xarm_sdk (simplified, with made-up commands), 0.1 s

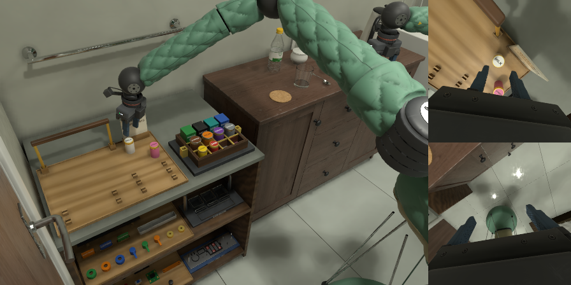R 632 -114 1018, 0 0 -100, 0 -100 0, 110. L 685 808 862, 11 14 -98, 76 -65 -1, 46. Base. Camera -303 789 1609, 73 -22 -65, -26 -96 3
right.set_servo_cartesian([631.7, -114.2, 1018.0, -180.0, 0.1, 0.0])
right.set_gripper_position(850)
left.set_servo_cartesian([684.6, 808.2, 861.9, -179.6, -10.4, 49.4])
left.set_gripper_position(356)
base.move(0.0, 0.0, 0.0)

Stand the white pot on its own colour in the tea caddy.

right.set_servo_cartesian([631.4, -113.7, 1017.9, -180.0, 0.1, 0.0])
left.set_servo_cartesian([688.9, 821.8, 841.1, -179.6, -10.7, 49.4])
